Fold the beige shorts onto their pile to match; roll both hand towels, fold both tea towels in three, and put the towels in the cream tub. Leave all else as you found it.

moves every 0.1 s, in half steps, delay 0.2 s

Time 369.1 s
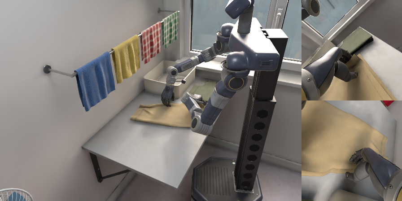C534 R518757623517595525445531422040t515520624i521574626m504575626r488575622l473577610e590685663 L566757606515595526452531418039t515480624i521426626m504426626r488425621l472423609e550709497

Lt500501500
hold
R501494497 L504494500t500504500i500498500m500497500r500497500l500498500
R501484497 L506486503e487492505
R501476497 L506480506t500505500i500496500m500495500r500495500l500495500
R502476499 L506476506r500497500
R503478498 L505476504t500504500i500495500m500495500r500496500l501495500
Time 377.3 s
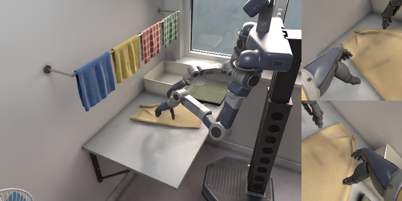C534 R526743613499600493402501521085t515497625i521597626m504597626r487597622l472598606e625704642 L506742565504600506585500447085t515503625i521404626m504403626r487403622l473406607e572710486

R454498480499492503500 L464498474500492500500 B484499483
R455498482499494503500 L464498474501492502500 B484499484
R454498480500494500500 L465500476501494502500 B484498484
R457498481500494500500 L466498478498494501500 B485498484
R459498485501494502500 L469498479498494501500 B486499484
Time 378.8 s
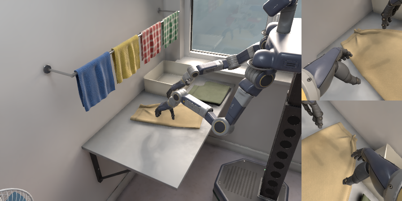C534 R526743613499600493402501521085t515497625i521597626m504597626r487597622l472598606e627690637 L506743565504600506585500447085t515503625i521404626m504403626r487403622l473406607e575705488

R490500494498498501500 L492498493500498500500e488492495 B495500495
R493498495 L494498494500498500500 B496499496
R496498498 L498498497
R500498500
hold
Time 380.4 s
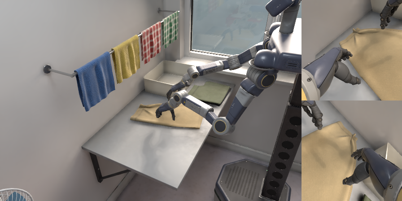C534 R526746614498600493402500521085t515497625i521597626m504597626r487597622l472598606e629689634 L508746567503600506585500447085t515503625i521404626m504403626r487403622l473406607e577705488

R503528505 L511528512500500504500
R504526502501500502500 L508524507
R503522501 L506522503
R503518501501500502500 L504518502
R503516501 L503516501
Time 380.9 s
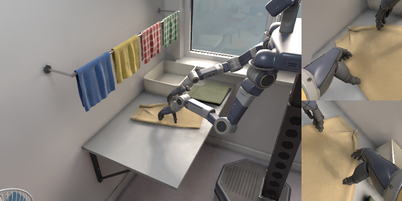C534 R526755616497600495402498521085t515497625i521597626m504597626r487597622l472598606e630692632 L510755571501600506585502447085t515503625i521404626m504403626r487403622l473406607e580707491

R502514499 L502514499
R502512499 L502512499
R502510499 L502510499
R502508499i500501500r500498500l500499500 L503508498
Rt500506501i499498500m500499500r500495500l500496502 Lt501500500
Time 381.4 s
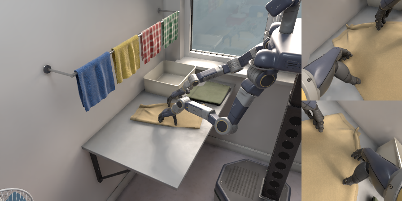C534 R526760616496600495402497521085t515497625i521597626m504597626r487597622l472598606e629693630 L510760571501600506585502447085t515503625i521404626m504403626r487403622l473406607e581707492

Rt501511502i499496501m500498500 Lm501500500r500499500
Rt501513502i500495501m500497500 L502506499500500500500
Rt501511501
Rt500510500i500497500
hold
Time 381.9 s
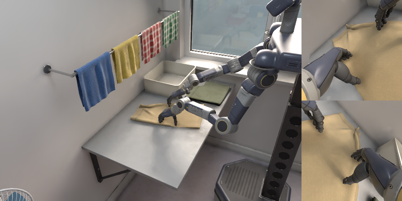C534 R526760616496600495402497521080t515500625i521594626m504596625r487593622l472594607e629693630 L510760571500600506585503447085t515503625i521404626m504403625r487403622l473406607e581707492

Rt501513500i500495500m500496500r500498500l500499501 Lt500499500r500503500l500499500
Rt501520500i500492500m500493500r500497500l500498501 Lt500484501i499507501m500504500r500505500l500501500
Rt501515500i500494500m500494500r500496500l500497501 Lt501469500i499515501m500509500
Rt500507499r500496500l500496501 Lt502461497i499519500m500511499r500504500
R503510501t500501499i500500499m500498500r500496500l500497501 Lt502467495i500516499m500511499r500505500l500502501
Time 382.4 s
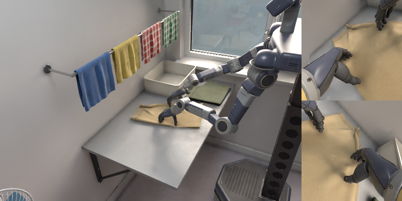C534 R526760616497600495402498521066t515508625i521588627m504592625r487591622l472593608e629693630 L511760571500600506585503447082t515501625i521405626m504404625r488405622l473406607e581707492

Rt500496500i500502499m500499500r500499500l501500500 Lt502477493i500516497m500515499r500511500l500509502
Rt500491500i500505499m500502500r500504500l500503499 Lt500491496i500514497m500518499r500518500l500517502
Rt500489500i500507500m500503500r500506500l500504499 Lt499502500i500508498m500514499r500518500l500518500
Rt500488499i500505500m500504500 Lt498507503i500502500m500509500r500514500l500513500
Rt499490499l500502499 Lt498508503i500499501r500509500l500507500
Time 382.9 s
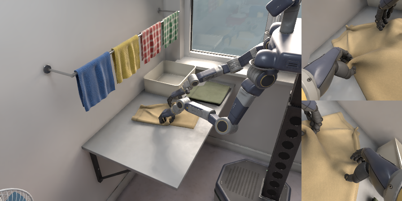C534 R526760616496600495402497521061t515512625i521587626m504589625r487588622l473590609e629693630 L510760571500600506585503447021t517461620i520430624m504421625r488418622l473417610e581708492

Rt499492499 Lt499507502i500498501l500504500
Lm500504500r500504500l500503500
Lt499504501l500503500
Rt500502501m500500501r500496500l500499500 Lt499504501m500502500l500501500
Rt501517501i500494500m500496500r500494500l500498500 Lt499510502i501493501m500496501r500494500l500495501
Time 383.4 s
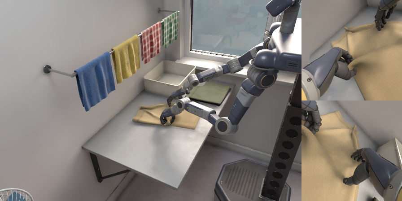C534 R526760616496600495402497521078t515499624i521592626m504592625r487592622l473590609e629693630 L510760571500600506585503447025t516470623i520432625m504429625r488433622l472432609e581708492

Rt501531499i500486500m500492500 Lt499519501i501484501m500487500r500484500l499482501
Rt502540495i500482500m500489499 Lt499523501i500481501m500483500r500479500l500479499
Ri500485499m500489499r500495500l499499499 Lt500522500i500484500m500484500r500483499l501486498
Rt501516496i500488498m500486499r500487500l499491499 Lt500518499i500489499m500488500l501494498
Rt500501500m500488500r500484500l499488499 Lt500515499i500495499m500492500
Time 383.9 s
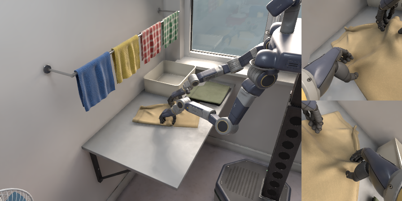C534 R526760616496600495402497521035t516530623i521577626m504584625r487586622l474585610e629693630 L511760571500600506585503447056t515486624i521415626m504416625r488416622l472414610e581708492

Rt499494502i500496499r500487500l499489498 Lt500512499i500500499r500499500l500499500
Rt499493502i500499500r500492500l499493499 Lt500506500l500498500
Rt499493502i500500501m500496501r500495500 Lt501490501i500505501m500502500r500504500l500502501
Rt499492502i500503501m500500501r500499500l500501501 Lt501475500i500510501m500506500
Rt499485502i500510501m500507501r500510500l501507501 Lt502462496i499517500m500510499
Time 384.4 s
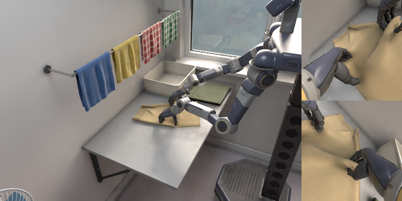C534 R526760616495600495402496521022t516533622i521568624m504572624r487569622l472570609e629693630 L510760571500600506585503447079t515502624i521409625m504408625r488410621l472409609e581707492

Rt499478502i500517501m500514500r500512500l500517500 Lt502461493i499518498m500511499r500503500l500503500
Rt499478501i500516500m500514500r500516500l500517499 Li500516498m500513499r500509500l500509500
Rt499480500i500513500m500512500r500512499 Lt500492498m500512499r500514500l500513499
Rt500484500i500506500m499508500 Lt499504502m500510500r500514500l500512499
Rt500488499i500501500m499506500r500503500 L503504498t499508503i500502500r500510500l500509500
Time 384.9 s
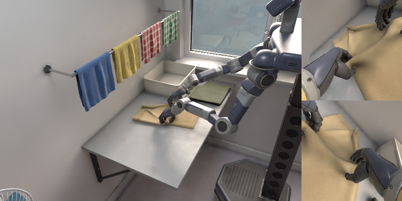C534 R526760616496600495402497521056t515513624i521585625m504584625r487582622l472587610e629693630 L510760571500600506585503447020t517460619i521430624m504421624r488419621l473419610e581708492

Rt500496500m499502500r500498500 Lt499507503m500504501r500507500l500506500
Rt500504500m500499500r500496500l500496500 Lt499508502i500498501m500500501r500501500l500501500
Rt501520500i500493500m500495500 Lt499514502i500491501m500494501r500493501l500492501
Rt502534497i500485500m500491500 Lt499521502i500485501m500489501r500487500l500485500
Rt502540492i500481498m500489499r500498500l500499500 Lt500520502i500485501m500489501r500487500l501488500
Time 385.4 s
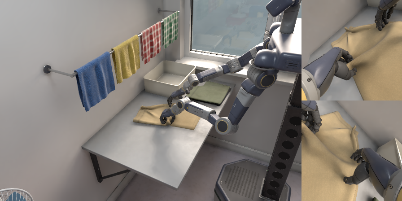C534 R526760616496600495402497521069t515504624i521588625m504589625r487585621l472586610e629693630 L510760571500600506585503447025t515469623i521432624m504428625r488431622l472430609e581708492

Rt502529493i500484498m500488499r500493500l500494500 Lt500517501i500488500m500490500r500488499l500492499
Rt500510497i500490498m500488499r500488500l500488500 Lt500513500i500492500m500493500r500494500l500496499
Rt499495503i500496500m500491500r500488500l500488500 Lt500511500i500497500r500498500
Rt499491504i500499501m500494501r500490500l500490500 Li500501500l500499500
Rt499491503i500501501r500493500 Lt501505500i500501500m500498500
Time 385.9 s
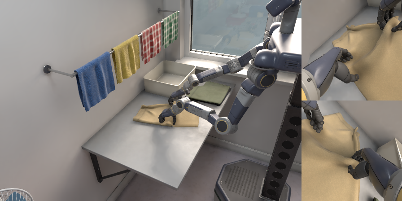C534 R526760616496600495402497521013t517542619i521567624m504574624r487575621l472576609e629693630 L510760571500600506585503447063t515491624i521413625m504414625r488414621l472414609e581707492

Rt499494502l500496500 Lt501490500i500504500m500501500r500504500l500503500
Rt499493502i500503501m500499501r500500501l500501500 Lt501475498i500510500m500506500
Rt499487502i500509501m500505501r500508501l500508500 Lt502462493i500516499m500510499
Rt499481502i500513501m500510501r500514500l501512500 Lt503462491i500518498m500512499r500504500l500503500
Rt499481501i500513500m500511500r500514499l501511500 Lt502478494i500515498m500512499r500509500l500509500
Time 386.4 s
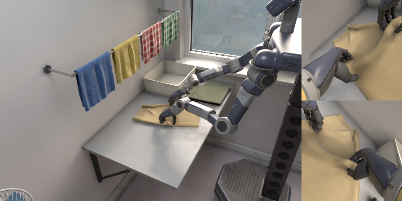C534 R526760616495600495402496521023t516532623i521568625m504571625r487567622l472569610e629693630 L511760571501600506585503447049t515482624i521420625m504416625r488418622l472416609e581707492

Rt500483501i500510500m500509500l500508499 Lt500497500i500508498m500510499r500511500l500512500
Rt500486500i500507500m500506500 Lt499506503i500504499m500507500r500511500l500511500
Rt500488500i500501500m500504500 Lt499508503i500502500r500508500l500507500
Rt500495500m500501500r500498500l500499500 Lt499508503i500500501m500502501l500504500
Rt500507500i500498500m500499500r500496500l500497500 Lt499508502i500498501m500500501r500501500l500500501
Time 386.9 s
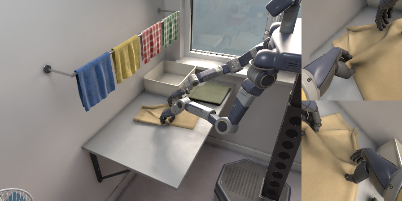C534 R526760616496600495402497521056t515512624i521584626m504583625r487583621l472583609e629693630 L510760571500600506585503447014t517461620i521433624m504430624r488430622l472429609e581708492

Rt501522498i500492500m500495500 Lt499513503i500493501m500495501r500494500l500493501
Rt502534493i500485498m500492499 Lt499518502i500489501m500491501r500489500l500488500
Rt503536490i499482497m500490498r500498500l500498500 Lt499518502i500489501m500491501r500489500l500489499
Rt502520494m500491499r500494500l500494500 Lt500516501i500491500m500492500r500491500
Rt500502501i500496500r500491500l500492500 Lt500513500i500494500r500497500
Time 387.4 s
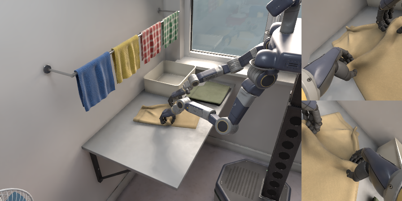C534 R526760616496600495402497521026t516534621i521573625m504577624r487579621l472581609e629693630 L510760571500600506585503447035t515475624i521426625m504425625r488425622l472423610e581708492

Rt499493505i500499501m500496501r500491500l500492500 Lt500511500i500496500m499496500
Rt499491504i500501501r500494500l500494500 Lt499509500i500499500
Rt499493503i500501501m500497501r500496500l500495500 Lt499503501i500501500m500499501r500502500l500502500
Rt499493502i500503501m500499501r500499500l500499500 Lt500491500i500504500m500501500r500504500l500504500
Rt499488503i501506501m500502501r500504500l500505501 Lt501475496i499511499m500506499
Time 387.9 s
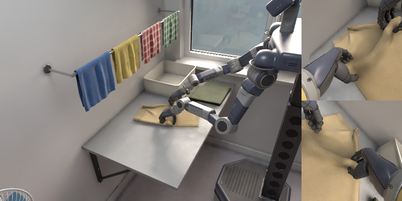C534 R526760616495600495402497521016t516538621i520567624m504571624r487568621l472570609e629693630 L510760571500600506585503447055t515489624i521419625m504419625r488420622l472418609e581707492

Rt499483502i501509500m500505500r500509500l500509500 Lt503462490i499518497m500509498
Rt499483501i500508500m500506500r500509500l500509500 Lt503466489i499518496m500511498r500504500l501503500
Rt499484501i500507501m500506501 Lt501485496i500511498m500509499r500507500l501506500
Rt500486501i500504501 Lt499502503i500504500m500506501r500508500l500508500
Rt500488501i500503500 Lt499507504i500502501r500507500l500507500
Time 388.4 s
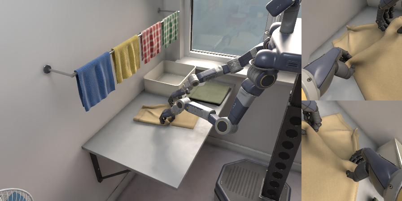C534 R526760616496600495402497521037t515523623i521575625m504576625r487576622l472578609e629693630 L510761571500600506585503447009t517455617i520434623m504428623r488426622l472424609e581707492

Rt500495501i500499500m499500501r500498500l501498500 Lt499507504r500506500l500506500
Rt500506500i500497500m500499500r500494500l501494500 Lt499507502i500499500m500501500r500503500l500502500
Rt501520497i500490499m500496499 Lt499512503i501495501m500498501r500497500l500496500
Rt502532492i500485497m500493498 Lt499516502i501491501m500495501r500493500l500491500
Rt503531491i500484496m500491498r500498500l500498500 Lt499516502i500491501m500494501r500492500l500492500
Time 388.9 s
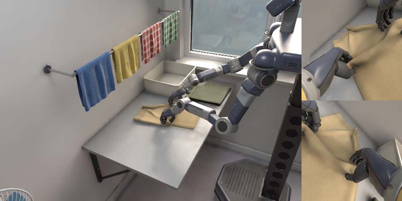C534 R526760616496600495402497521044t515517624i521576626m504576625r487574622l473575609e629693630 L510760571500600506585503447016t516464622i520435624m504432624r488433622l472432609e581708492

Rt501514496i500491498r500496500l500496500 Lt499514502i500492501m500494501r500493500
Rt499498501i500498500m500496500r500494500l500494500 Lt500511501r500497500
Rt499494503i500499501m500497501r500494500l500494500 Lt500510501i500496501m500497501
Rt499493503i500500501 Lt500504500i501500500m500500501r500502500l500502500
Rt499493503i500502501m500499501r500499500l500499500 Lt500494500i500503500m500501500r500506500l500505500
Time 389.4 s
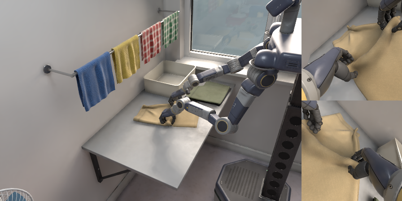C534 R526760616496600495402497521011t517541620i521564624m504569624r487567622l473569609e629693630 L510760571500600506585503447040t515480624i521425626m504426625r488424622l472424609e581707492

Rt499490503i500505501m500501501r500503500l500504500 Lt501481497i500510498m500504499
Rt499487502i500507501m500503501r500507500l500507500 Lt502469492i499515497m500507498
Rt499487502i500506501l500507500 Lt503470490i499516496m500508498r500503500l500502500
Rt499488501i500505500m499503500 Lt501486496i500509498r500504500l500504500
Rt500489501i500504500m499503500 Lt500500501i500504500m500504500r500505500l500505500
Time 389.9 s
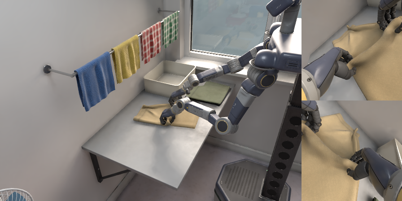C534 R526760616495600495402497521024t515530623i521569625m505570625r487570622l473572609e629693630 L510760571500600506585503447012t516460620i521435624m504430624r488430622l472428609e581707492

Rt500490501m499503501 Lt499505502i500502500r500505500l500504500
Rt500495501i500501500m500501501r500498500l500499500 Lt499505502i500501500m500502501r500504500l500504500
Rt500506500i500497500m500499500r500496500l500495500 Lt499506502i500500501l500501500
Rt502521495i500490498m500495499r500496500 Lt499509503i500497501m500499501r500498500l500497500
Rt503533489i499483496m500492498 Lt499512503i500495501m500498501r500495499l500494500
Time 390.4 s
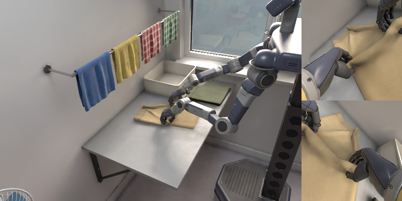C534 R526760616496600495402497521035t515522624i521573625m504572625r487571622l473574609e629693630 L510760571500600506585503447012t516462621i521436624m504433624r488435622l472435609e581708492

Rt503529489i499484496m500491498r500497500l500497500 Lt499512502i500495501m500497501l501494500
Rt501512496i500492498r500496500l500496500 Lt500511502i500495501r500496500
Rt500501501i500495500m500496500r500496500l500496500 Lt500510501i500496501l500499500
Rt499497502i500496500r500496500l500496500 Lt500509500i500496500m500498500r500499500
Rt499495502i500498500 Lt500504500i501500500m500501500r500502500l500501500
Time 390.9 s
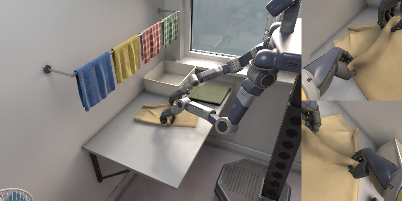C534 R526760616495600495402497521006t517544619i521564624m504566624r487565622l472567609e629693630 L510760571500600506585503447026t515473624i521432625m504431625r488430622l473428609e581708492

Rt499495502m500498500l500499500 Lt500494500i500504500r500507500l500507500
Rt499492502i500502500m500500501r500502500l500503500 Lt501482497i500509498m500504499
Rt498490503i500504501m500501501r500504500l500505500 Lt503471491i499515496m500507498
Rt499493502i500502501m500500501r500502500l500502500 Lt503470487i499516494m500508497r500503500
Rt499498501r500496500l500496500 Lt502480491m500507498r500503500l500502500
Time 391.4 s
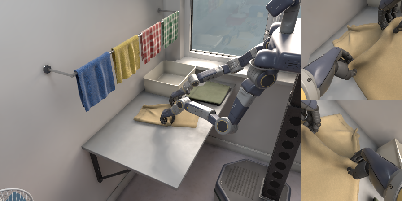C534 R526760616495600495402496521014t516536622i521563624m504566625r487564622l472566609e629693630 L510760571500600506585503447017t516466623i521436625m504433624r488436622l472435609e581707492

Rt500505499i500497499m500499500 Lt502486494i500511497
Rt500509498i500495499m500498499 Lt502489496i500509497m500504499l500502500
Lt501490497i500509498m500504500r500503500l500502500
Rt501515495i500492498m500495499l500499500 Lt502485494i499512496m500505499
Rt502523489i499487495m500492498r500498500 Lt502484493i499513496m500506499r500503500l500502500
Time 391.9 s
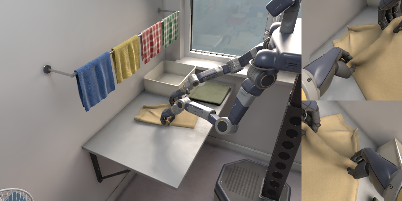C534 R526760616496600495402497521011t516537623i521562625m504565624r487561622l472563609e629693630 L510760571500600506585503447006t516458621i521439624m504437624r488438622l472437609e581708492

Rt503527486i499484494m500491497l500499500 Lt503477488i499517494m500508497r500504499
Rm500491497l500499500 Lt503476488m500509497l500502500
Li499518493
Rt502524488i500483494m501491497r500498500l500499500
Rl500499500 Lt503476487m501509497r500504500l501501500
Ri500482493r500498499l500498500 Li500519493
Rt502525487i499481493m500490496r500497499
Lt503475487m500509497r500503499l500501500
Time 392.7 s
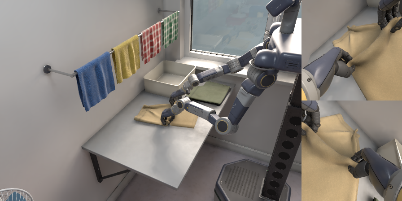C534 R526760616495600495402496521004t517543621i521562625m505563625r487560622l472561609e629693630 L510760571500600507584504447004t516457621i520439625m504438624r487441623l472441609e581708492

Li499519493r501507497
Lm500509497l500501500
Lt503474486i499520492m500510496l500501500
hold
Rl500499500 Li498520492
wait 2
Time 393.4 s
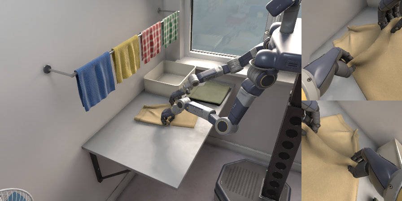C534 R526760616495600495402496521004t518543621i521562625m504562624r487559622l472559609e629693630 L510760571500600507584504447003t517458622i522440625m504439624r488445621l473443609e581708492

Lt503473486l500501500
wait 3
R506502503 L502502496
R506498503 L502496496
R504492502 L502490496
R504484502m500490497e496490509 L502482496i498521492
R505476501 L503478498m501509497
R505474501i499480492r501498500 L502474499e488492495
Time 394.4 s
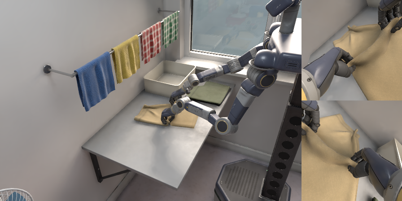C534 R526759616496600495402497521004t518543621i521562625m504562624r487558622l472558609e629693630 L510759571501600506585503447003t516458622i521439625m504440624r488445621l472444609e581708492

R503472501503500501500t502526486 L502472499501500502500t504472485m501509496l500501500
R502468499504500502500 L501468497502500503500i501522491m500509496
R503464501503500505500i498479492m501491496 L502464496501500506500
R503460501503500505500l500499500 L503460498501500506500
R504456500503500505500r500498499 L503456498502500503500m501509496
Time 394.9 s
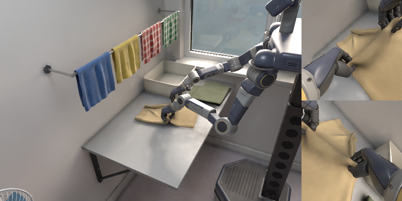C534 R526752616495600496402496521003t518543621i522562625m504561625r488557622l472558609e630692633 L511752571499600507585504447003t516458622i518440626m504441625r488446621l472444609e580707490

R503452501503500505500 L501452497503500505500
R503448501502500503500m500491496 L501448497503500505500
R503444501502500503500e497484515 L501444497502500503500
R503440501503500505500e498482517 L501440497502500503500e480488493
R503442501503500505500e496484514 L502442496503500505500e483488494
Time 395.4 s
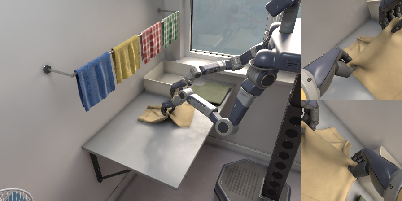C534 R526740616490600499403491520003t517543621i520562625m504560625r488556622l472557609e633691636 L511740571494599510584510447003t515458622i517440626m504441625r488446621l472445609e581707489

R503464501 L503464498
hold
hold
hold
hold
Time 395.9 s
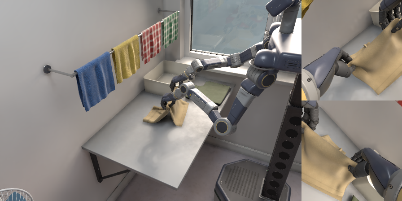C534 R526729616487599500403487520003t517543621i520562625m504560625r488556622l472557609e632688638 L511729571492599511584513447003t515458622i517440626m504441625r488446621l472445609e578705488

hold
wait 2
R505476501501502502500 L502476499499500503500
R507452500502504503500 L503452498500500504500
R507444500501504506500 L503444498501502506500
R507448500501502506500 L503446498501502506500
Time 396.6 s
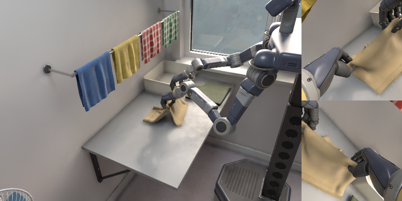C534 R526725616486599501403486521003t517543621i520562625m504560625r488556622l472557609e633688639 L510725571490599511583514447003t515458622i517440626m504441625r488446621l472445609e578705488

R507450500502502503500t502526486 L503450498500502504500
R507450500502502503500e495484512 L503452501500502504500
R508452502501502506500e498484513 L503452501501502506500
R510456501501504506500 L504454500501502506500
R510456501500504504500 L505456501501502506500e478482499
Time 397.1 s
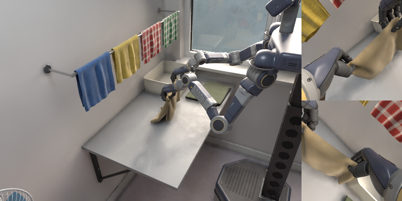C534 R528711616481598502404481522003t517544621i520563626m504560625r488556622l472557609e632685641 L511712571486598513581519445003t516458622i517440626m504441625r488446621l472445609e573702488

R510458501500502504500 L505460501500502504500
R511462503501502506500 L505460501500502504500
R513464502 L505462501501502506500
R515464505502504503500 L507464505501502506500
R518464511502504503500 L512466509500502504500
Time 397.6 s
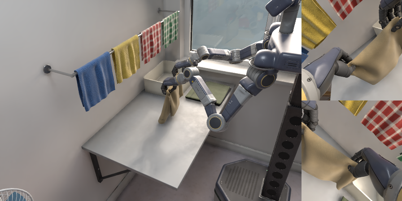C534 R530700616476597503406476525003t517544621i520563626m504560625r488556622l472557609e633683643 L512700572481597514579523444003t516458622i517439626m504441625r488446621l472445609e569698488

R525466515502504503500 L518466515502504503500
R530466520502504503500e516492516 L521464520502504503500
R533468525502504503500e520490518 L524466525
R534470531502504503500 L527468531500502504500
R535474533502504503500 L529474534500504504500
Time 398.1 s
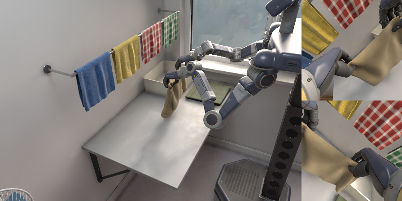C534 R535691620473596506408472527003t517544621i520563626m504560625r488556622l472557609e636681646 L515691576478596516576527441002t516458622i517439626m504441625r488446621l472445609e565695490

R536478535501504502500 L528478537502504503500
R533484537501504502500 L527482535502504503500e484486523
R531488538502504503500 L526488536502502503500e485486522
R528494537 L526494536502502503500
R525498539500502500500 L524498537
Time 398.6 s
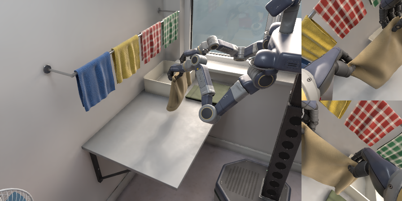C534 R544686629470595508410469530003t517544621i520563626m504560625r488556622l472557609e644682650 L523685586476595518573530439002t516457622i517439626m504441625r488446621l472445609e560691497

R525498539500502500500e533502509 L524498537
R526498541501504502500e535502508 L524498537501502502500
R527500542e534504506 L525500539
R527500542 L525500539
R527498542501502502500 L526498541501502502500
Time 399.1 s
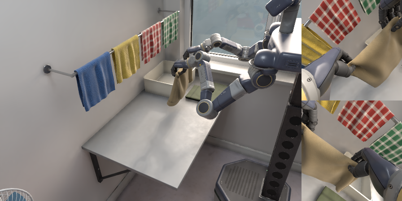C534 R550685640469595509411467532003t517544621i520563626m504560625r488556622l472557609e653683652 L529685597474595520572532438002t516457622i517439626m504441625r488446621l472445609e558689504

R528498544 L524498542
R529498546 L525500543
R530498547501502502500 L526500545501502502500
R530498547501504502500e534498503 L526498545e497482539
R530498547 L526498545
